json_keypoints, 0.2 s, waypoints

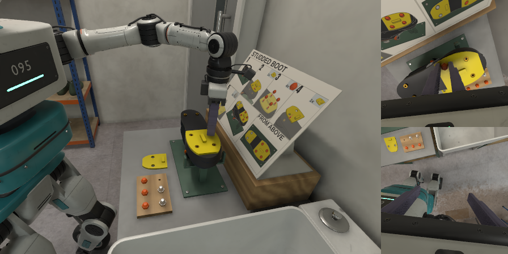R 235 -229 446, 0 0 -100, 0 -100 0, 128. L 572 170 177, 0 0 -100, 5 -100 0, 22. Base. Camera 549 -387 536, -7 84 -54, 99 12 6
{"right": {"points": [235.4, -229.4, 566.4, 235.4, -155.3, 446.4, 235.4, -303.3, 446.4]}, "left": {"points": [571.7, 169.6, 297.4, 573.0, 148.7, 177.3, 570.8, 190.9, 177.4]}, "base": [0.0, 0.0, 0.000]}

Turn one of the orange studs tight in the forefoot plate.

{"right": {"points": [235.6, -229.3, 566.6, 235.6, -155.3, 446.6, 235.5, -303.3, 446.6]}, "left": {"points": [571.7, 169.6, 297.4, 572.9, 146.4, 177.3, 570.9, 193.3, 177.4]}}
